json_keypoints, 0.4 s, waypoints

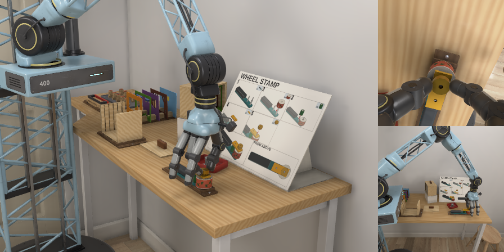R 764 100 75, -1 0 -100, 1 -100 0, 23, tips 0 -24 176, 30 95 176, 0 22 178, -30 95 176. Base. Camera 1678 -856 609, -68 67 -30, 70 71 0
{"arm": {"points": [764.7, 99.6, 195.3, 763.7, 121.4, 75.4, 764.2, 78.6, 75.2], "thumb": [0.0, -24.1, 175.7], "index": [30.3, 94.8, 176.0], "middle": [0.0, 22.0, 177.6], "ring": [-30.3, 94.6, 175.8]}, "base": [0.0, 0.0, 0.000]}

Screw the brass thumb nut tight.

{"arm": {"points": [764.0, 100.0, 198.7, 752.6, 119.9, 78.7, 775.3, 79.6, 78.7], "thumb": [0.0, -26.3, 175.7], "index": [30.3, 96.4, 175.9], "middle": [0.0, 23.0, 177.6], "ring": [-30.3, 94.8, 175.7]}, "base": [0.6, 0.0, -0.001]}
